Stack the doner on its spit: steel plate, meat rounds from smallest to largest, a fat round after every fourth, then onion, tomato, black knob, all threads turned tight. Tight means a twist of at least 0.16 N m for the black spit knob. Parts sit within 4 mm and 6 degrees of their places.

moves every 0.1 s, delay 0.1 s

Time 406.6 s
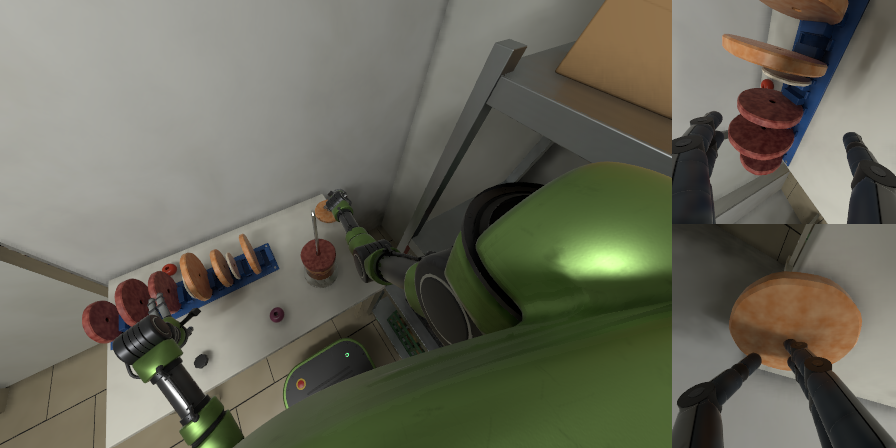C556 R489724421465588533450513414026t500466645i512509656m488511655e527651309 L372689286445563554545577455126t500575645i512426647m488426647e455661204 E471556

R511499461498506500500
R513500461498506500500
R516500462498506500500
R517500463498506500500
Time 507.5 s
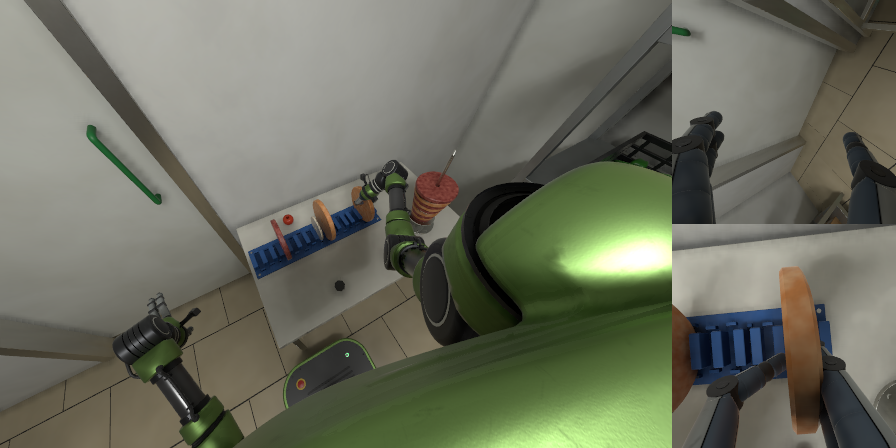C556 R528703413483594529587500550017t500497640i512530658m488532658e546646319 L372689286445563554545577455126t500575645i512426647m488426647e455661204 E471556

R500481495
R501466493501502500500
R505454492501504503500
R511446493501508508500
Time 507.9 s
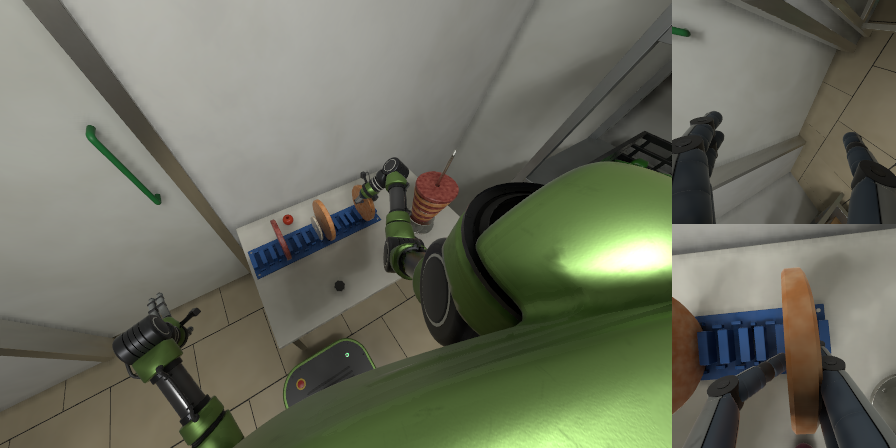C556 R528696411482594529587501548017t500498639i512532658m488532658e546647317 L372689286445564554545577455126t500575645i512426647m488426647e455661204 E471556

R516445495500512513500
R519447496499514516500
R522448497499515518500
R525450496500515519500
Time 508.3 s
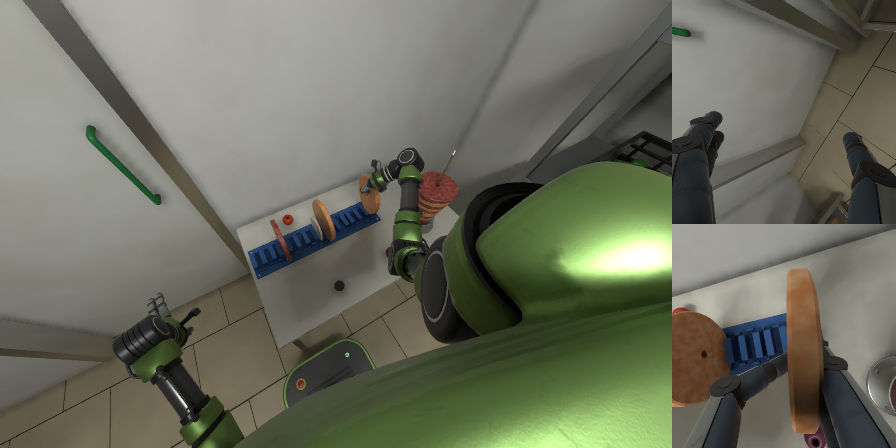C556 R533679410472591531592516535017t500501638i512536658m488535658e550648315 L372689286445563554545577455126t500575645i512426647m488426647e454661204 E471556

R527451496501515520500
R529452494501514520500
R530452494502514520500
R531453493502513521500
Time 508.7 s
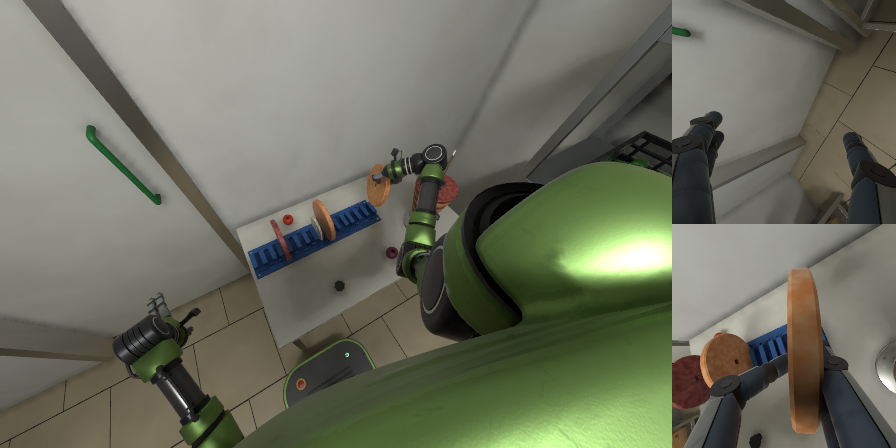C556 R542663410458583538591537520017t500502637i512537658m488536658e557648313 L372689286445563554545577455126t500575645i512426647m488426647e454661204 E471556

R533453492502513521500
R534453491503512521500
R535453489503511521500
R536454488504511522500
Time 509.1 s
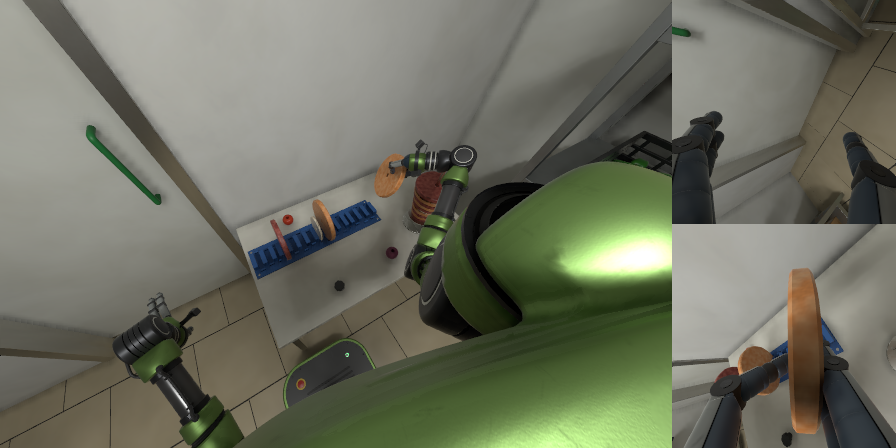C556 R553648408445570546581558508017t500502637i512537658m488537658e563649310 L372689286445563554545577455126t500575645i512426647m488426647e454661204 E471556

R537454487504511522500
R538455486505511522500
R539456486505510522500
R539458485506510522500
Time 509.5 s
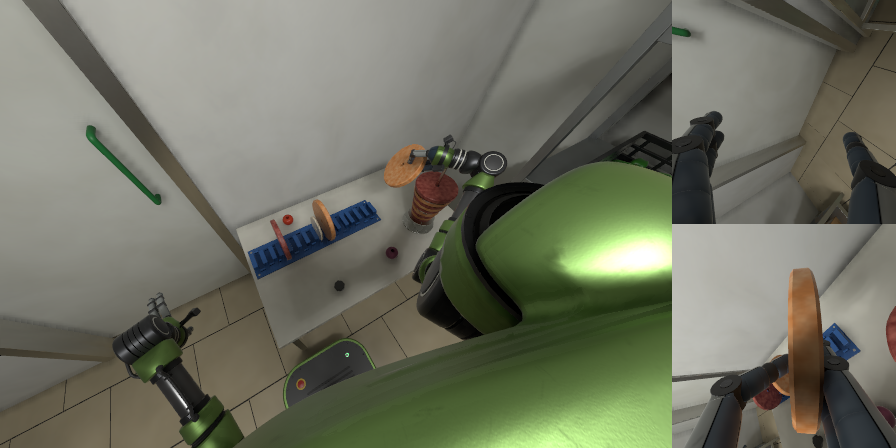C556 R565633404436553556565576502018t500503637i512538658m488537658e568649306 L372689286445563554545577455126t500575645i512426647m488426647e454661204 E471556

R540460485506509522500
R540464485506509522500
R541467486506509522500
R541471488506509522500
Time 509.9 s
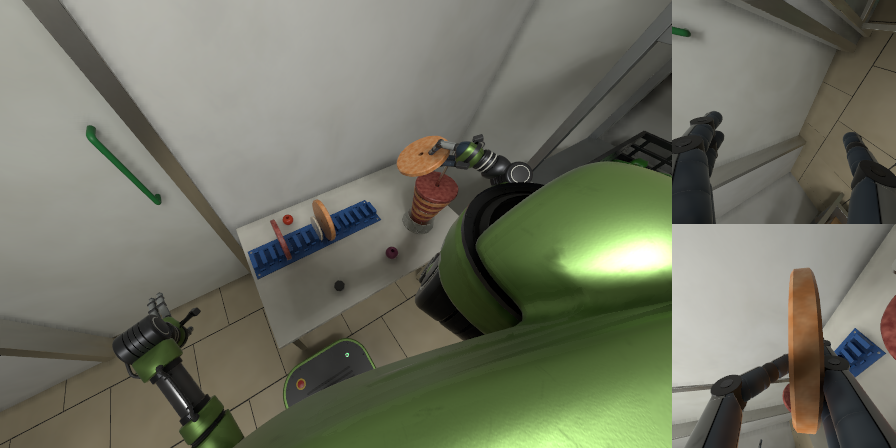C556 R579621401432533565544590501018t500503636i512538658m488538658e572649303 L372689286445563554545577455126t500575645i512426647m488426647e454661204 E471556

R542476490506510522500
R541482494506510522500
R540489497506510522500
R539497502505511522500
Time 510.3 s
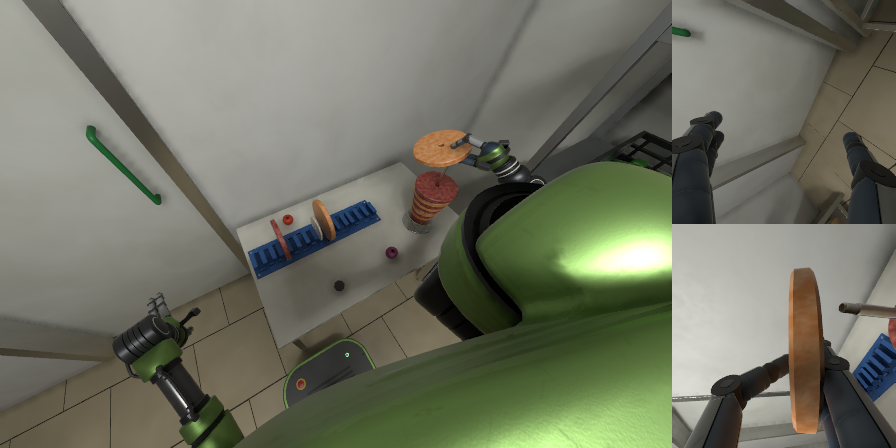C556 R592614399434512574520598503018t500504636i512539658m488538658e574650300 L372689286445563554545577455126t500575645i512426647m488426647e454661205 E471556

R536504505503511521500
R529507506502509517500
R521508505501507513500
R512505503
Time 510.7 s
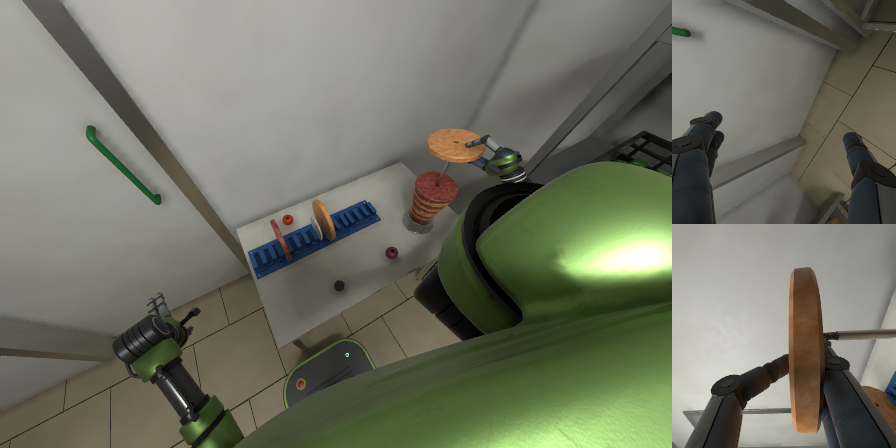C556 R603616402441497581500600504018t500504636i512539658m488538658e574650298 L372689286445563554545577455126t500575645i512426647m488426647e454661204 E471556

R505502500501503504500
hold
hold
hold
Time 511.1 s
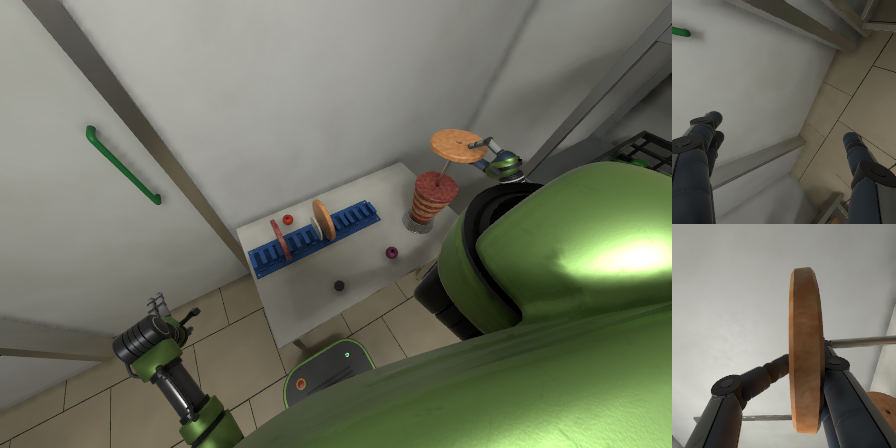C556 R605617402443495582497600504018t500504636i512539658m488538658e574650298 L372689286445563554545577455126t500575645i512426647m488426647e454661204 E471556

hold
hold
R499497498
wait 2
R499500497503500501500
R499503497506500502500
R499507497508500502500
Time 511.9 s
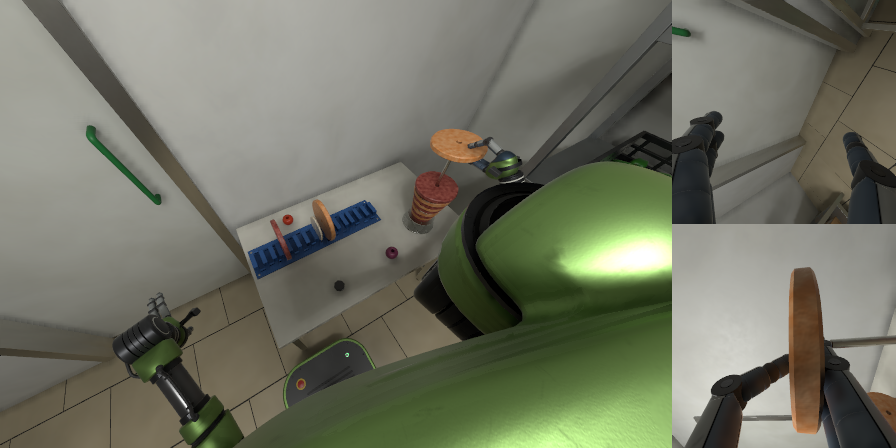C556 R605617402443493582496600506018t500504636i512539658m488538658e574650298 L372689286445563554545577455126t500575645i512426647m488426647e454661205 E471556

R499510497507500502500
R499513497505500501500
R499518498
R499525498
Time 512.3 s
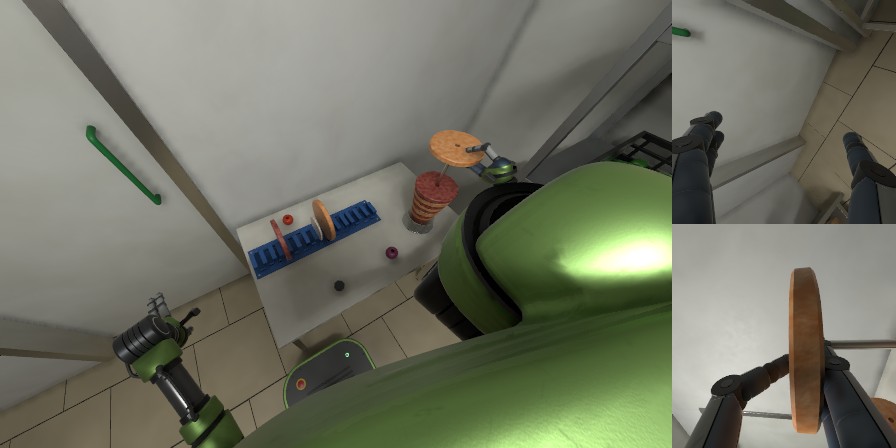C556 R605622401444487582495599512018t500504636i512539658m488538658e573651298 L372689286445563554545577455126t500575645i512426647m488426647e454661204 E471556

R499532498
R499544498
R499553498
R499556499
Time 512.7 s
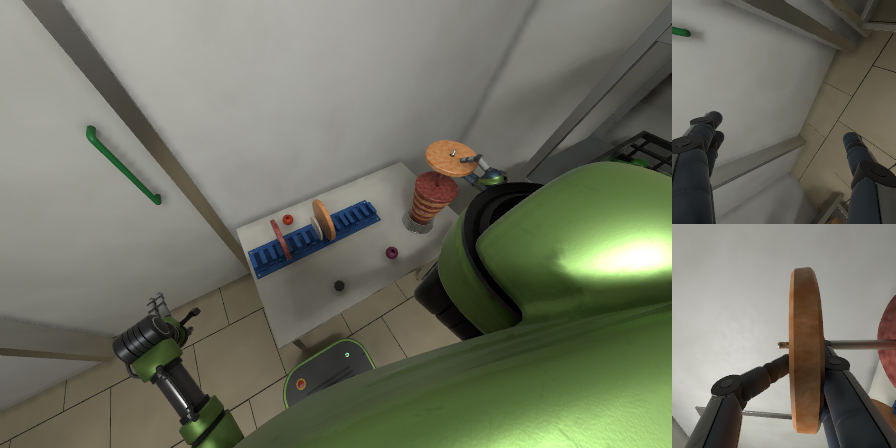C556 R605638402444487582495599512018t500504636i512539658m488538658e574650298 L372689286445563554545577455126t500575645i512426647m488426647e454661205 E471556

R499552499
R499542498
R499532498
R499524498
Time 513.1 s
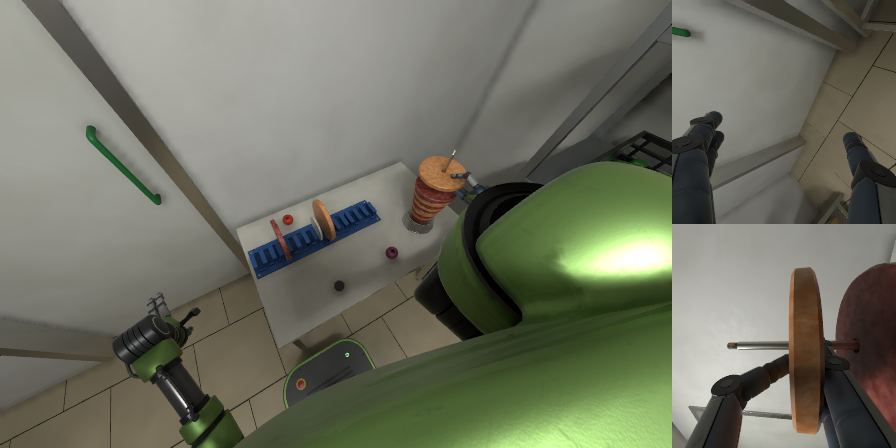C556 R604653401444487582495599512018t500504636i512539658m488538658e576648301 L372689286445563554545577455126t500575645i512426647m488426647e454661204 E471556

R499519498
R499512498
hold
hold
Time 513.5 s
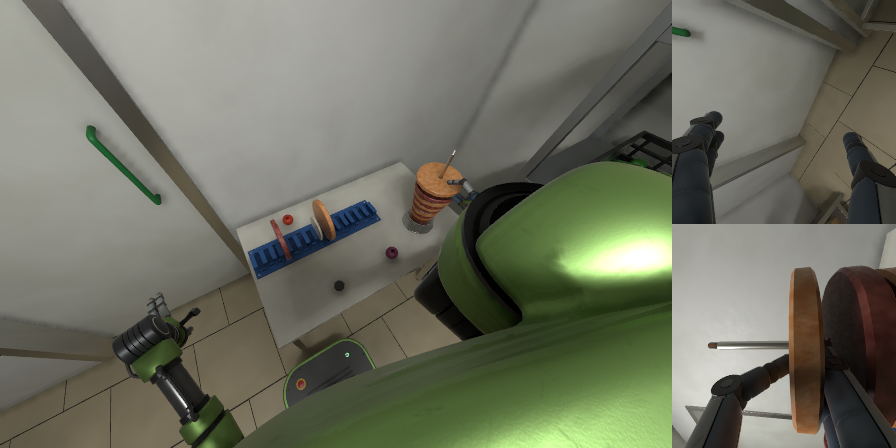C556 R604657401444487582495599512018t500504636i512539658m488538658e578646303 L372689286445563554545577455126t500575645i512426647m488426647e454661204 E471556

hold
hold
Rt500481510i500499500m500501500
Rt500474511i500499500m500499500
Rt500474511i500499500
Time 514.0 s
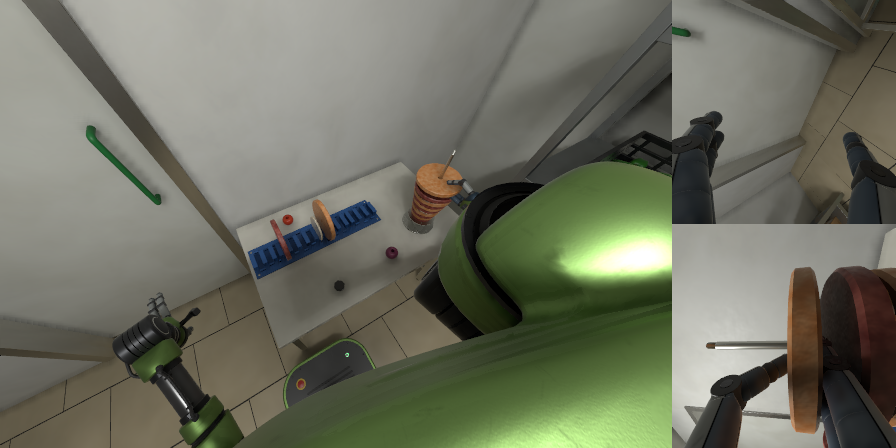C556 R605657401444487582495599512037t500487645i512541657m488541657e578646303 L372689286445563554545577455126t500575645i512426647m488426647e454661205 E471556

R499498499t500475507i500499500m500498500
Rt500493502
Rt500502500
Rt500507498i500496500
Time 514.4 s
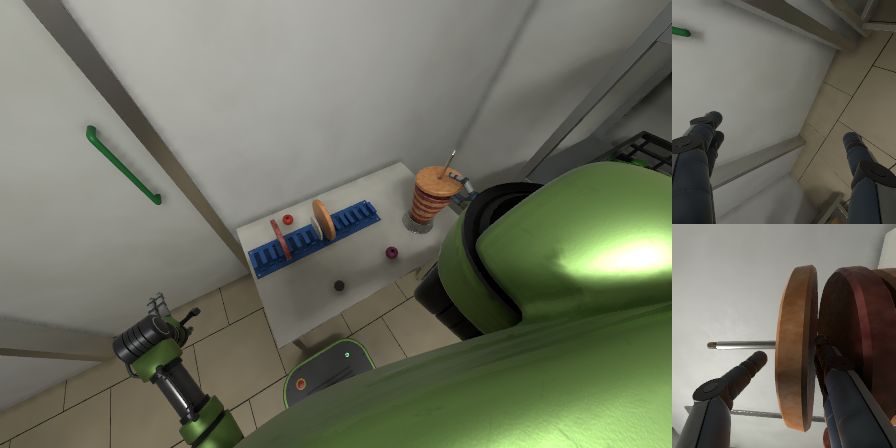C556 R605657402444487582495599512049t500476648i512543657m488542657e579646303 L372689286445563554545577455126t500575645i512426647m488426647e454661205 E471556

hold
Rt500503499
hold
hold
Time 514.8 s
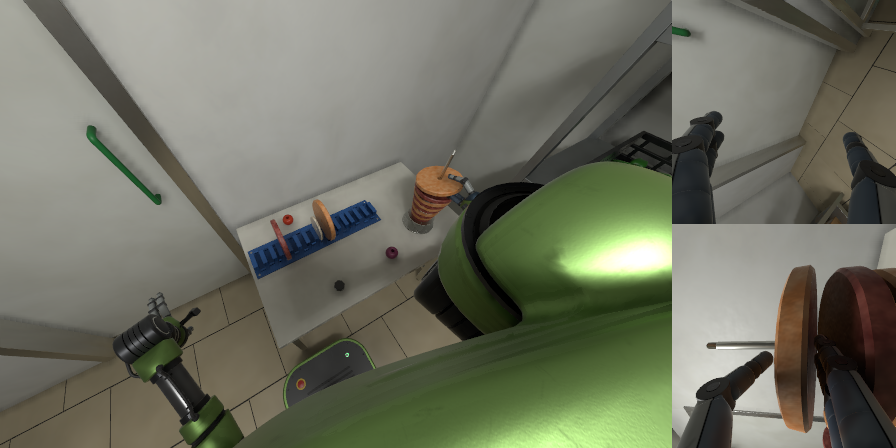C556 R605657402444488582495599512045t500480647i512542657m488542657e579646303 L372689286445563554545577455126t500575645i512426647m488426647e454661205 E471556

R505499490
R511500482
R517501472
R521501467
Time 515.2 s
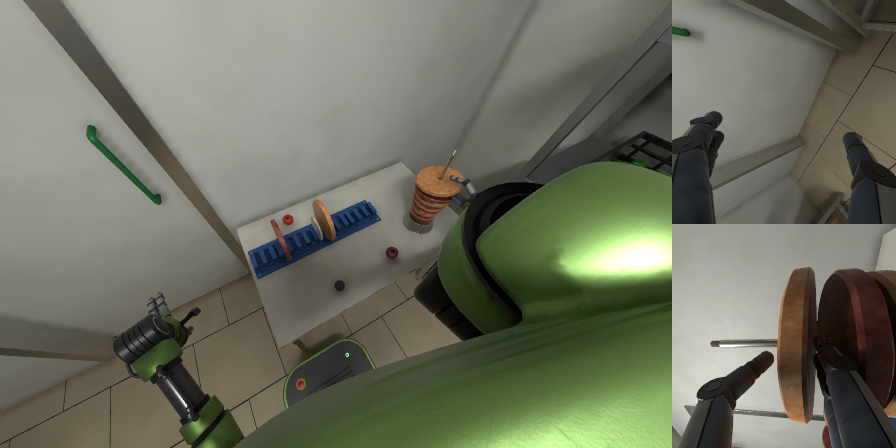C556 R608657398443488582495599512044t500480647i512541657m488541657e580647301 L372689286445564554545577455126t500575645i512426647m488426647e454661204 E471556

R522502465
R521502466m500498500
R519502470m500499500
R515501475
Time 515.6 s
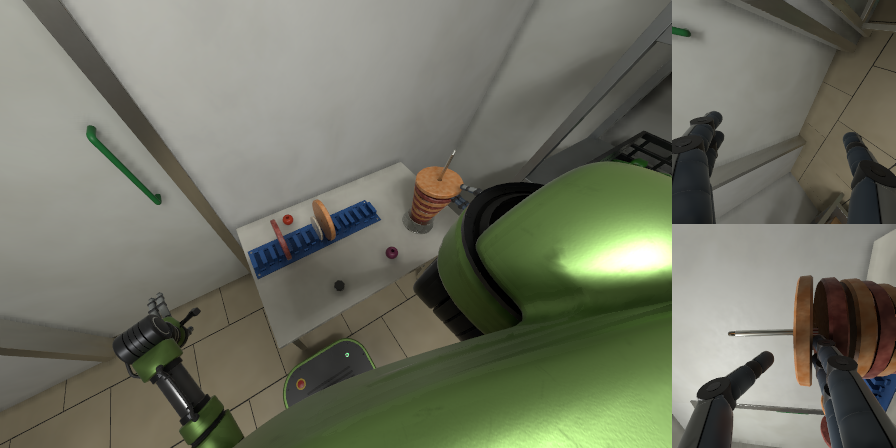C556 R614659387444487582495599512043t500480647i512541657m488540657e582647297 L372689286445563554545577455126t500575645i512426647m488426647e454661205 E471556

R510500483i500497500
Ri500497500
R501500496t500504500i500499500m500498500
Rt500507499
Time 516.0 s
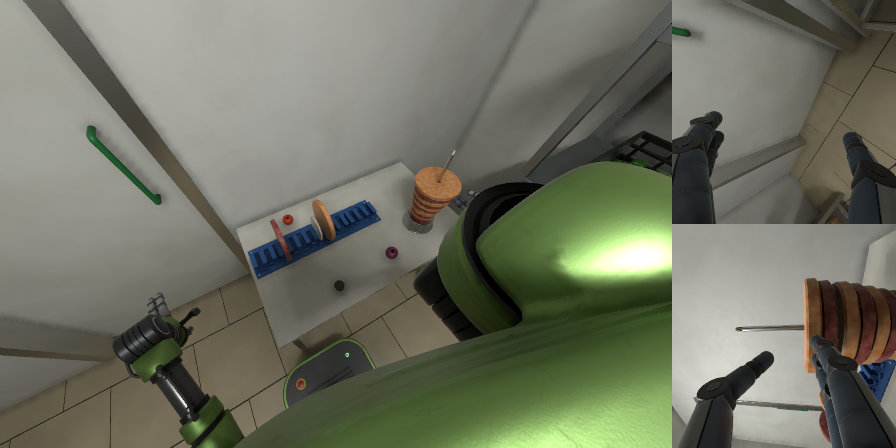C556 R617659384444487581495599513041t500481647i512538657m488539657e583647296 L372689286445563554545577455126t500575645i512426647m488426647e454661205 E471556

Rt500508499
Rt500507499
hold
Rt500517499i500478500m500474499
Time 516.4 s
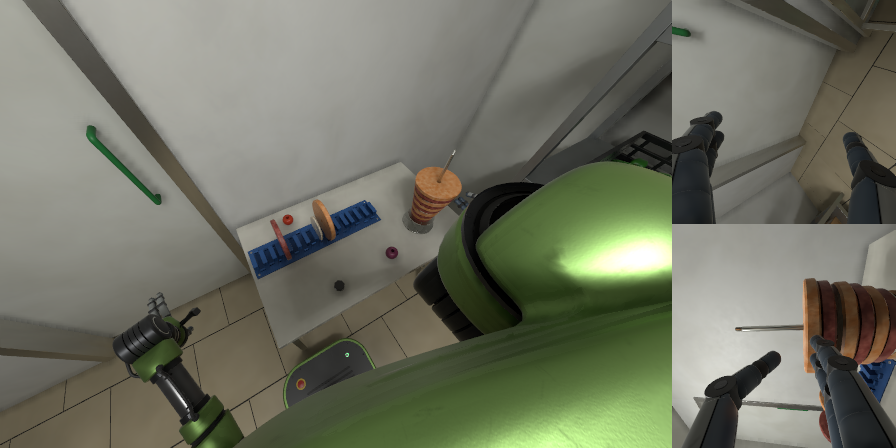C556 R617659383444487581495599513031t500490646i512538657m488538657e583647296 L372689286445563554545577455126t500575645i512426647m488426647e454661205 E471556

Rt500535494
Rt500546485
Rt500536485i500486498m500487498
Rm500494499
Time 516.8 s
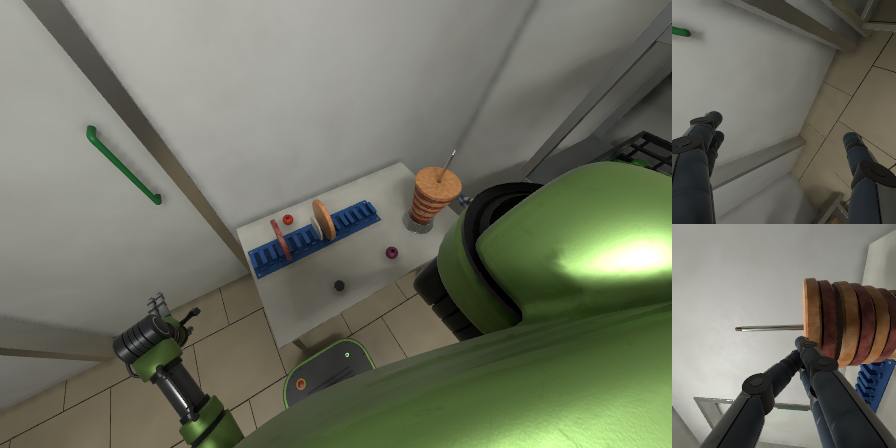C556 R617659383444487581495599513000t500520644i512523658m488523658e583647296 L372689286445563554545577455126t500575645i512426647m488426647e454661205 E471556

Rt500521486i500490499
Rt500518486i500492499
Rt500516487
Ri500489499m500488499
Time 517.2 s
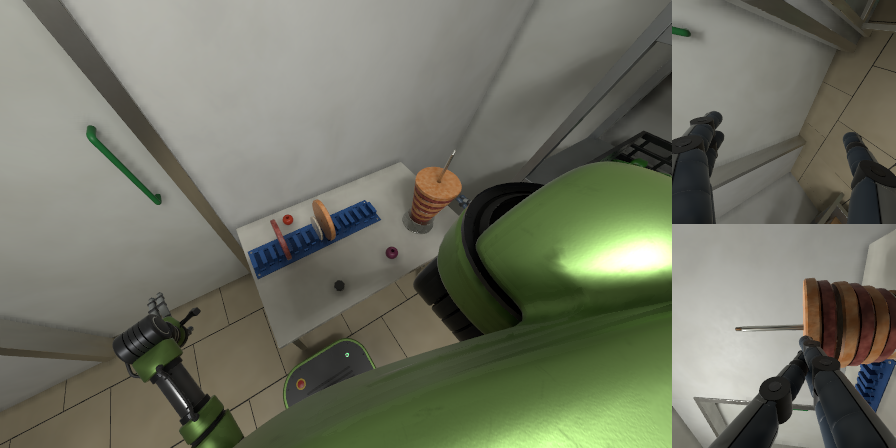C556 R617659384444487581495599513000t500522643i512525658m488525658e583647296 L372689286445563554545577455126t500575645i512426647m488426647e454661205 E471556

Rt500492503m500491499
Rt500483507m500490499
Rt500491502
Rt500491502i500494499
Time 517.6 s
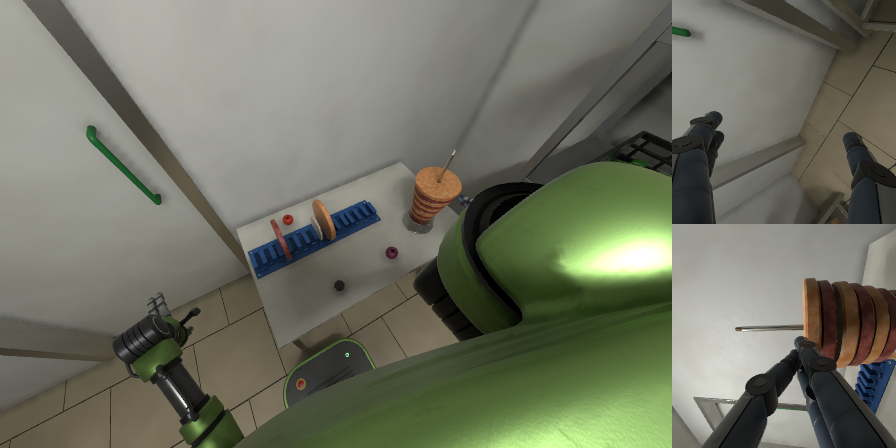C556 R617659384444487581495599513000t500511647i512518657m488517657e583647296 L372689286445563554545577455126t500575645i512426647m488426647e454661205 E471556

Rt500491501
Rt500491501
Rt500491500
Rt500491500
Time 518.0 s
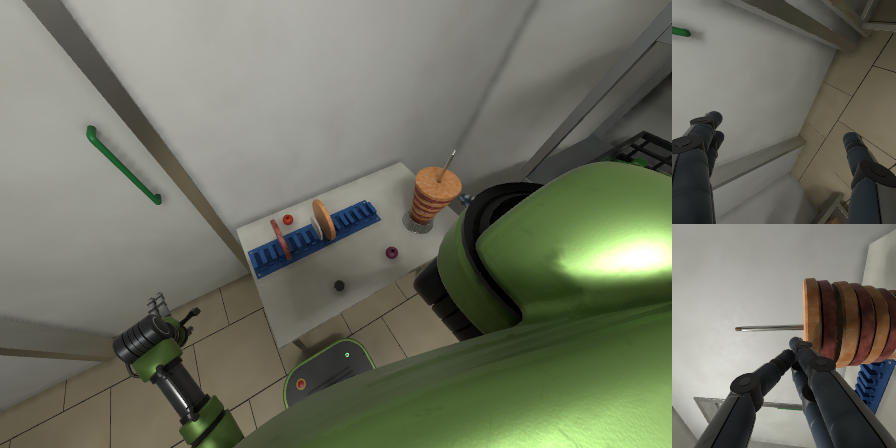C556 R617659384444487581495599513000t500502647i512514657m488512656e583647296 L372689286445563554545577455126t500575645i512426647m488426647e454661205 E471556

Rt500491499
Rt500491499m500503500
Rt500491498
Rt500490498
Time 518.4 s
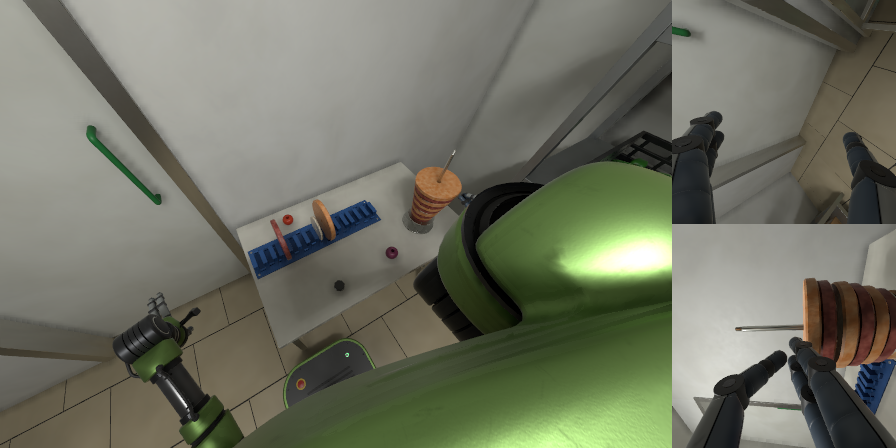C556 R617659384444487581495599513003t500492646i512514657m488510656e583647296 L372689286445563554545577455126t500575645i512426647m488426647e454661205 E471556

Rt500488499
Rt500485500
Rt500483501
Rt500485501
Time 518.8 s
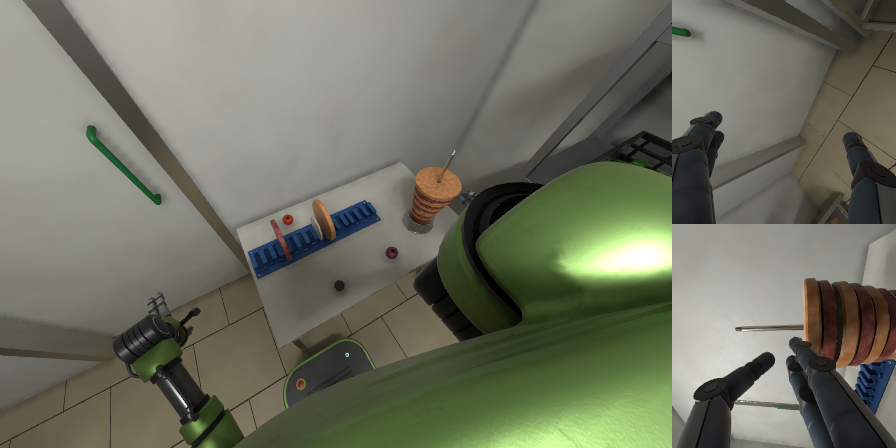C556 R617659384444487581495599513018t500476645i512514657m488509656e583647296 L372689286445563554545577455126t500575645i512426647m488426647e454661205 E471556

hold
R500499499t500495500
hold
hold
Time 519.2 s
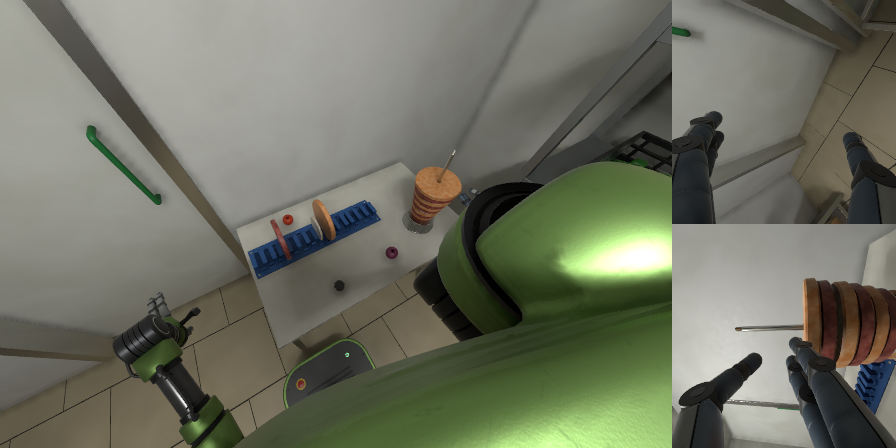C556 R617659384444487581495599513028t500467646i512514657m488509656e584647296 L372689286445563554545577455126t500575645i512426647m488426647e454661205 E471556

hold
R493495497500498496500
R485490496500496493500
R472485494500493487500
R461481494500490484500
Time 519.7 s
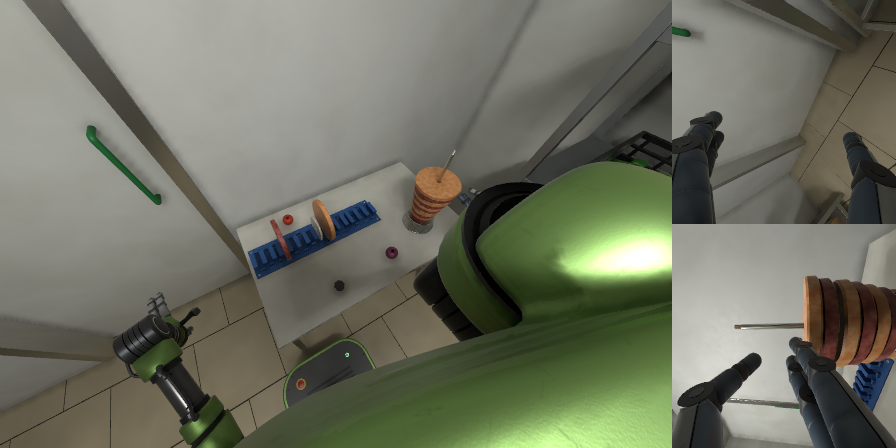C556 R615658383441489580499599512028t500466646i512514657m488509656e581649295 L372689286445563554545577455126t500575645i512426647m488426647e454661205 E471556

R452481494498488481500
R446483495497487480500
R441486497496488480500
R437488498495488480500
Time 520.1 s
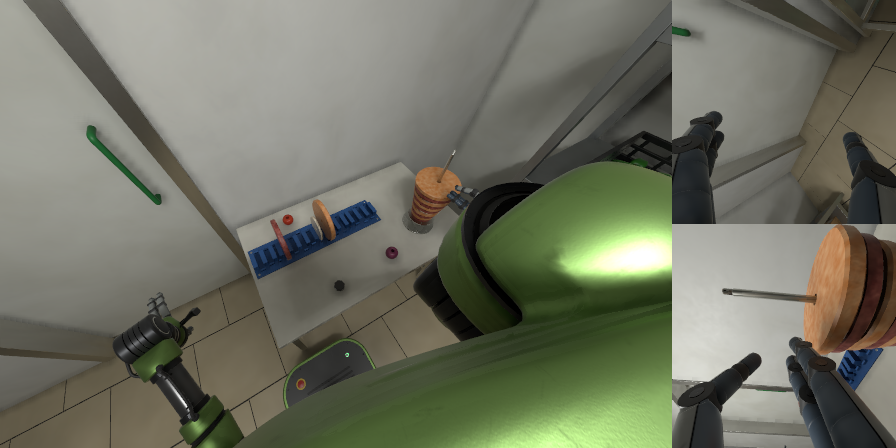C556 R599652381431505572519598511028t500466646i512514657m488509656e572653291 L372689286445563554545577455126t500575645i512426647m488426647e454661205 E471556

R435490498494488480500
R433492498493488480500
R432495497493489480500
R431497497493489480500
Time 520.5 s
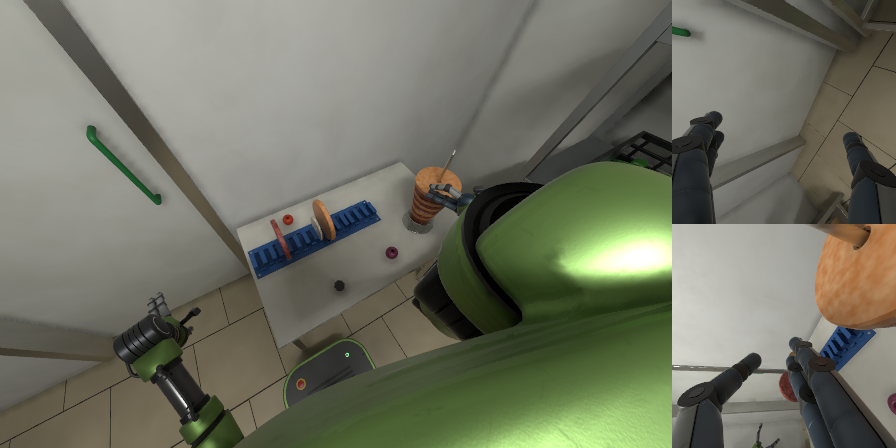C556 R577650381426527561540591508028t500466646i512514657m488509656e563657288 L372689286445563554545577455126t500575645i512426647m488426647e454661205 E471556

R430498496493490479500
R430499495493490479500
R430500494493491479500
R431501493493491479500
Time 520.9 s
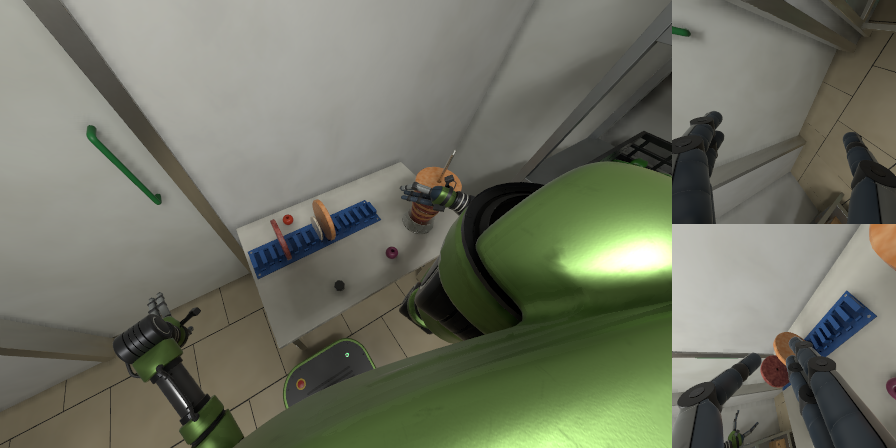C556 R554651379429550550560580507028t500466646i512514657m488509656e554659285 L372689286445563554545577455126t500575645i512426647m488426647e454661205 E471556

R431503492494491478500
R431504492495492478500
R431506492495492478500
R430507492496492478500
